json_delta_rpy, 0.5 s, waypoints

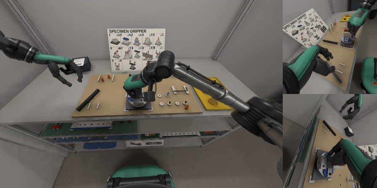R 432 11 118, 14 -4 -99, 34 94 1, 0, tips 12 43 123, 17 50 125, 7 44 68, -10 41 60, -22 40 55. L 478 273 182, -25 -24 -94, -70 71 0, 26, tips 15 -26 124, 24 -67 126, 6 -68 125, -10 -40 66, -21 -39 59. Base. Head -3 40. Camera 145 -4 455, 67 -4 -74, -5 -100 1

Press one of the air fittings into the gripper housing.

{"right": {"position": {"x": 1.5, "y": 0.6, "z": -2.8}, "rotation": {"roll": 0.2, "pitch": -0.3, "yaw": 0.0}, "thumb": {"thumb_x": 7.0, "thumb_y": 33.7, "thumb_z": -17.6}, "index": {"index_x": 7.0, "index_y": -34.2, "index_z": -21.0}, "middle": {"middle_x": 0.0, "middle_y": 0.7, "middle_z": -4.2}, "ring": {"ring_x": 0.1, "ring_y": 1.6, "ring_z": -3.9}, "little": {"little_x": 0.1, "little_y": 1.5, "little_z": -3.0}}, "left": {"position": {"x": 1.3, "y": 0.0, "z": -0.6}, "rotation": {"roll": 0.0, "pitch": 0.1, "yaw": 0.0}, "thumb": {"thumb_x": -0.1, "thumb_y": -0.3, "thumb_z": 0.0}, "index": {"index_x": 0.0, "index_y": 0.1, "index_z": 0.0}, "ring": {"ring_x": 0.0, "ring_y": 0.1, "ring_z": 0.0}, "little": {"little_x": 0.2, "little_y": -0.2, "little_z": -0.4}}, "base": {"forward": -0.1, "left": 0.0, "turn_left": 0.0}}
